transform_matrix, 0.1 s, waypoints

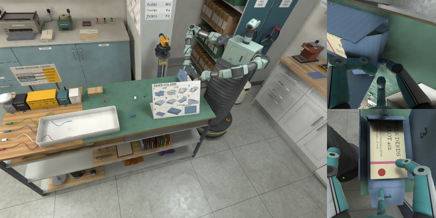R 353 -327 56, 32 47 -82, 59 -78 -22, 129, tips 0 -99 137, 38 23 147, -64 37 145. L 463 -167 25, 12 -40 -91, -27 87 -42, 9, tips 0 0 147, 16 -9 109, -16 -10 108. Base. Camera 1660 519 1162, -51 -43 -74, -72 69 10
right matrix: 0.743 0.589 0.319 0.353 0.414 -0.778 0.473 -0.327 0.527 -0.220 -0.821 0.056; gripper: 0.129; thumb: 0.000 -0.099 0.137; index: 0.038 0.023 0.147; middle: -0.064 0.037 0.145
left matrix: -0.955 -0.269 0.124 0.463 -0.296 0.866 -0.403 -0.167 0.001 -0.422 -0.907 0.025; gripper: 0.009; thumb: 0.000 0.000 0.147; index: 0.016 -0.009 0.109; middle: -0.016 -0.010 0.108
base: 0.000 0.000 0.000

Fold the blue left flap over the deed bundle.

right matrix: 0.671 0.616 0.412 0.333 0.375 -0.762 0.528 -0.370 0.639 -0.200 -0.742 0.081; gripper: 0.126; index: 0.038 0.022 0.147; middle: -0.060 0.035 0.147
left matrix: -0.956 -0.267 0.120 0.467 -0.293 0.866 -0.405 -0.160 0.004 -0.422 -0.907 0.017; gripper: 0.010
